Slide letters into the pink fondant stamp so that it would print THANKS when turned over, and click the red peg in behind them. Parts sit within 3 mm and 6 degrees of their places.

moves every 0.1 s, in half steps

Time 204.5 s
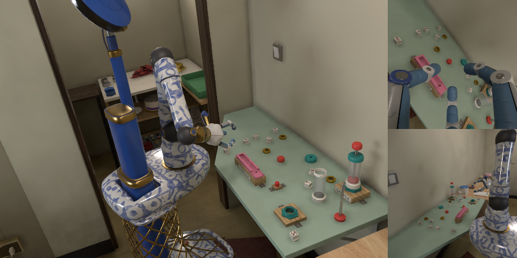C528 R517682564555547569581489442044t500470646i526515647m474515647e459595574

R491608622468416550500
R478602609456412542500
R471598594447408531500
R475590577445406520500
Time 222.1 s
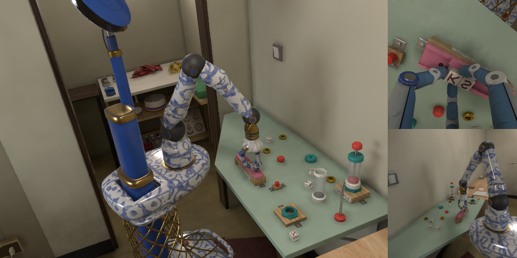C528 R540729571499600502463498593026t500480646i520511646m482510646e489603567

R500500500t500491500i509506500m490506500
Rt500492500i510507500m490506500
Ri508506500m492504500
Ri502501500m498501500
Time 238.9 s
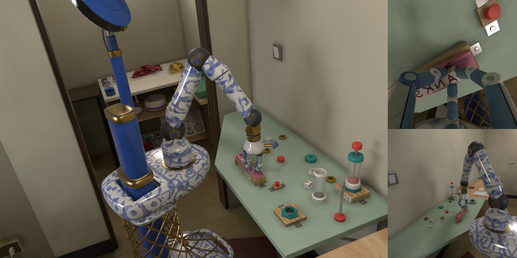C528 R541729568499600503437502423019t500481646i514508645m484509646e494604588

R494502518t500503499i498499499m503497499
R496502511t500499500i501500500m499500500
Rt500499500i501501500m499501500
Rt500498500i502501500m499501500
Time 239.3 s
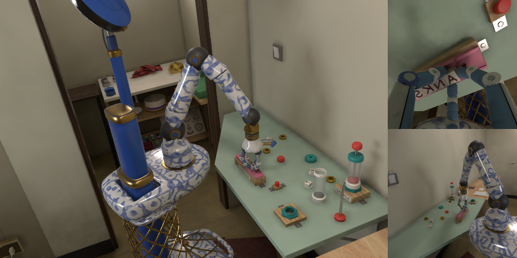C528 R540729571499600503437502423023t500479646i515508645m482510646e493603589

Rt500498500i502501500m498501500
Rt500494500i506504501m495502500
Rt500492500i509505501m493504500
Ri508505501
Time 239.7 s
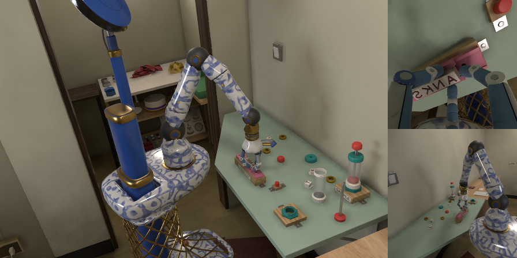C528 R540729571499600503437502423034t500474646i520512646m478513646e493604589

hold
R500498500i503502500
R500490500
R500482502
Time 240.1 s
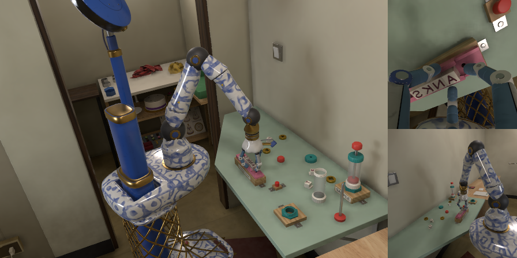C528 R540729571499600503437502423043t500470646i525515647m474515646e492603589

R503472514
R505468532500496500500
R511478561500490500500
R515490589500486498500
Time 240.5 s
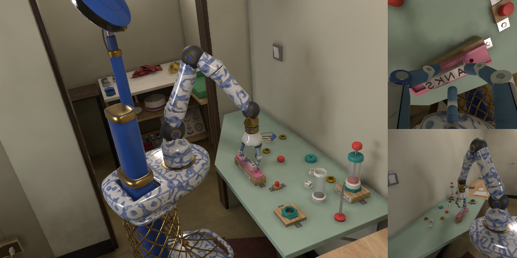C528 R541723577499600503439502421043t500470646i526515646m474515646e488601591

R520498614500484498500
R520500627500482498500e501506535
R521500628500480500500
R521498628500480500500
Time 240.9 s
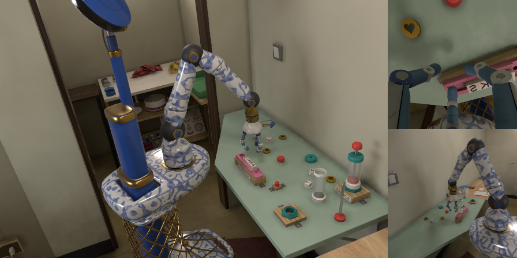C528 R545723602499600502450501414043t500470646i526515646m474515646e488602598

R521500630500480500500
R522500632500480498500
R521500628500480498500
R521504628500480498500
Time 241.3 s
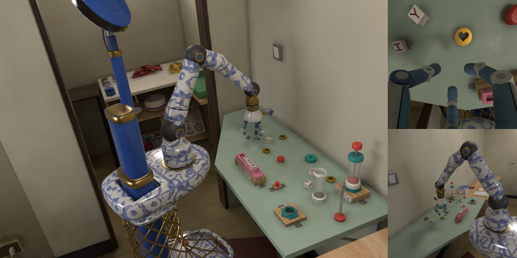C528 R549723629499600500463500407043t500470646i526515646m474515646e491607610

R520514626500482500500
R518526617502484500500
R515540593502486498500
R511544563502490498500
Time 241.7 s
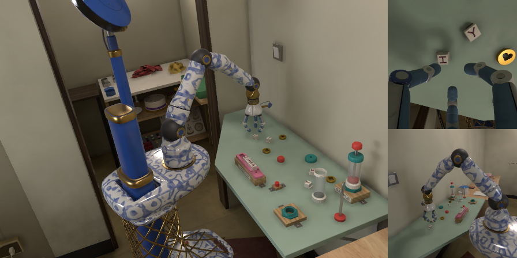C528 R553728653499600500474499403043t500470646i526515646m474515646e496616622

R507532533
R502518512502498500500
hold
hold
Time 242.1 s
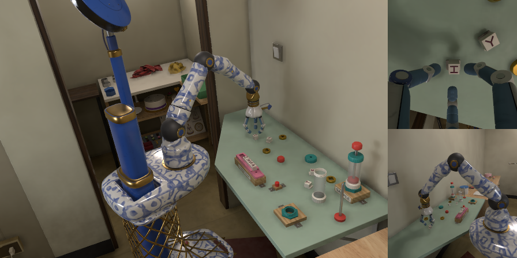C528 R553733657500600500477500403043t500470646i526515646m474515646e498619626

R502500500
hold
Rt500503500i497498500m502498500
R500502498t500505500i496498500m504498500
R499506496500498500500i496498500m504498500
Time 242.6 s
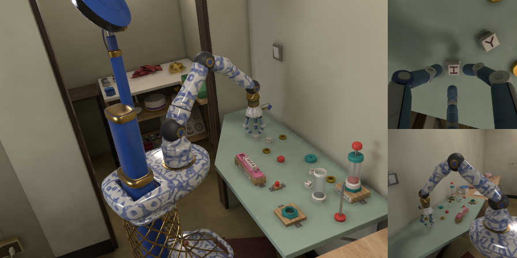C528 R553733657500600500477500403037t500474646i523513647m477513646e498619626

R499516494498498500500t500501500i499500500m501500500
R499524494t500504499i495497498m505497498
R500528498t500502500i498499500m502499500
R500526500t500502499i497498499m503498499
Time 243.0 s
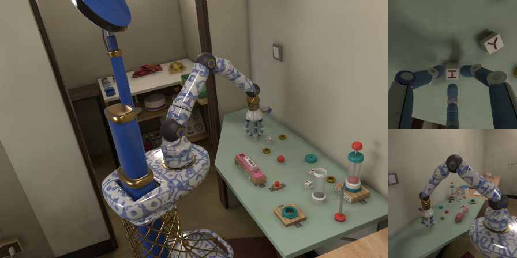C528 R553738656500600499477499403030t500477646i520512646m480512646e499621627

R500518500t500505498i493496497m507496497
R500510500t500503501i497498501m503498501
hold
Rt500499500i500499500m500500501
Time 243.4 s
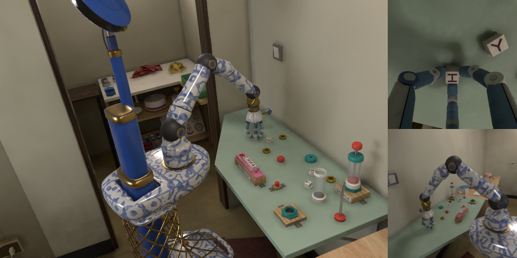C528 R553740656500600500477500403025t500479647i518511647m483510647e500623628

Rt500504497i494496496m506497496
Rt500508495i489493493m511494493
R500498498t500505498i494496497m505497497
R500490498
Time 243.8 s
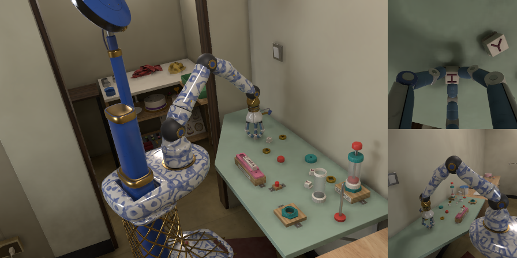C528 R553740656500600500477500403022t500480645i516509645m485509644e500623627

R500478498
R500454498500498500500t500505498i494496497
R498430490500494500500
R497418468500486500500i493496497
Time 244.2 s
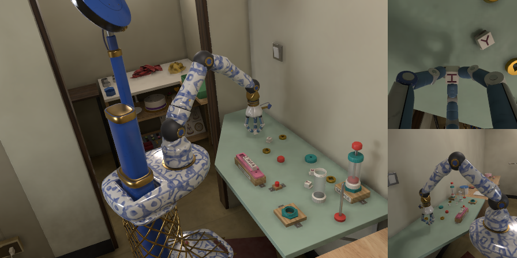C528 R553729655500600500480500402022t500480645i516510645m485509644e497618625

R495420440500474500500t500506497i492495496m505497498
R496440411500460502500t500507496i491494495m506496497
R493466391500450502500t500508497m507496497
R491488379500446502500
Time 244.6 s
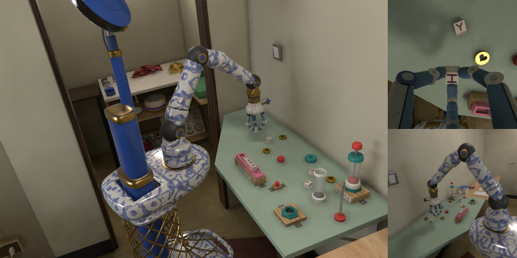C528 R552718636500600501510501401021t500480645i516510645m484509645e492608611

R490496373500444500500t500507497
R492500373500444500500
R492500373500442500500i491493495
R492500373498442500500
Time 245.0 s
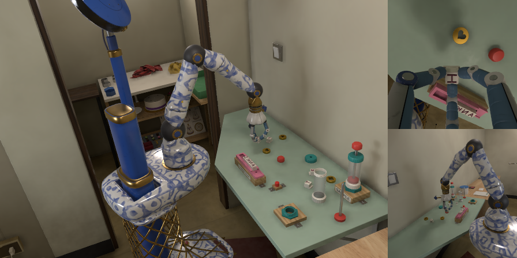C528 R550718609500600502549502413021t500480645i516510645m485509645e490603598

R492500375498442500500
R492500375500442500500
R492500373500442500500
R492500373500442500500
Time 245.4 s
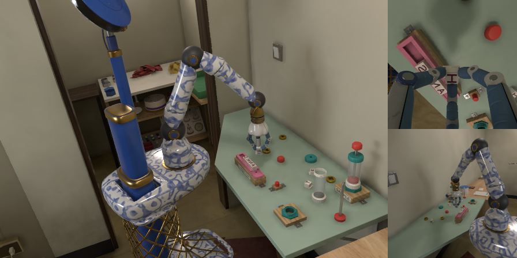C528 R549718583500600503580502440021t500480645i516510645m485509645e488601587

R490506373498442500500
R491516379498444500500m506497498e514508448
R493528389500448500500
R496540411500458498500
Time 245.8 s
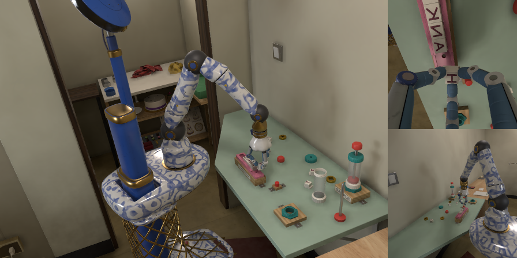C528 R548722559499600503597502474021t500480645i516510645m484509645e491603576

R495542438500472498500
R497532468498484500500
R499518486
hold
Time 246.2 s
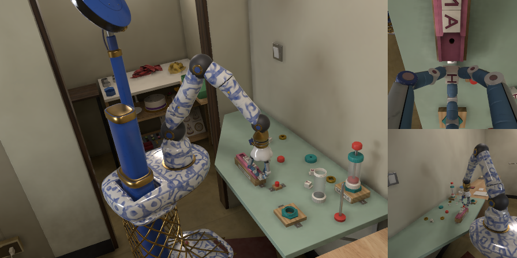C528 R547728552499600503599501484021t500480645i516510645m484509645e496606571

hold
hold
R500500502500498500500
R498500502
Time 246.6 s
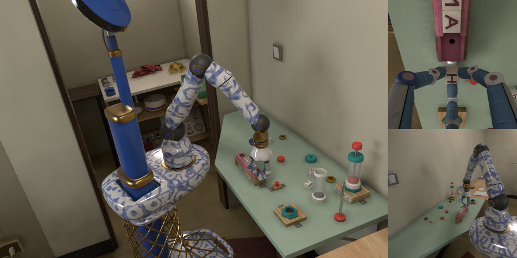C528 R547728553499600503599501485021t500480645i516510645m484509645e496606571

R497500507498498498500
R497498513496498499500t500508497i491492495
R492498522
R490500529
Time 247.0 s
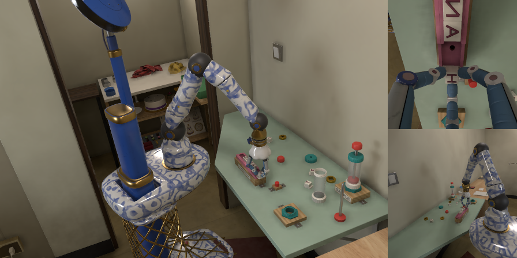C528 R546728556500600501599500486021t500480645i516509645m484509645e495605573

R489504533
R489504533
R487504535
R487502533
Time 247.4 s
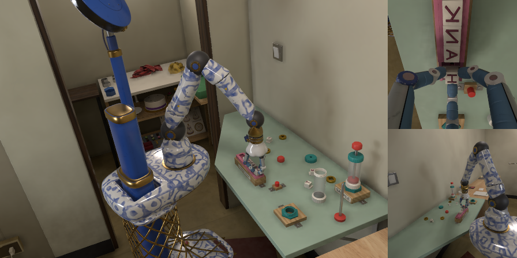C528 R543729563500600500599500486021t500480645i516509645m485509645e493604576

R487502535
R487502533
R488502531
R491502526t500506497i493494496m504498498
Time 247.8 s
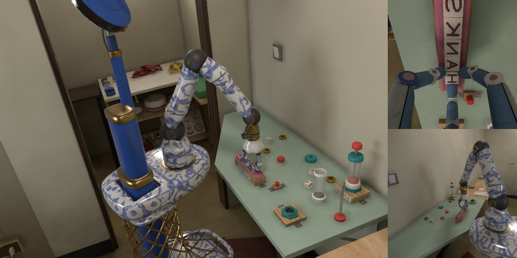C528 R541729569500600500599500486021t500480645i516509645m485509645e491603579

R494502518t500502499i498498499m501499500
R496502509t500499500i501500500m499500500
R499502504t500499500i501500500m499501500
Rt500498500i502501500m498501500
